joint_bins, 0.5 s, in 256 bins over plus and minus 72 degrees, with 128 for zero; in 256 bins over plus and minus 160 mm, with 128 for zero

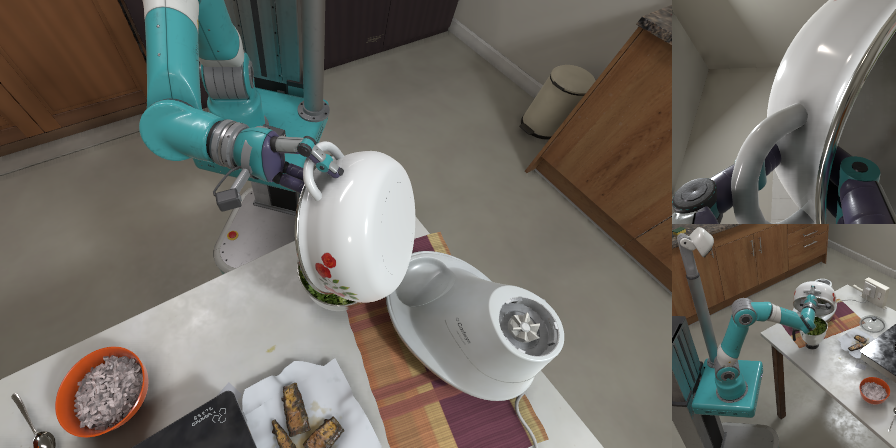R joints -18 15 107 82 83 31, 418 336 378, 12 99 5, 1 5 -100, 0, tips 0 -8 120, 10 5 123, -10 4 122. Torso joints 535. Camera 680 391 705, -51 -9 -85, -25 97 5

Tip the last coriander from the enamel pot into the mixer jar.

137 139 145 122 174 81 0 128 128 128 128 128 128 128 128 128 128
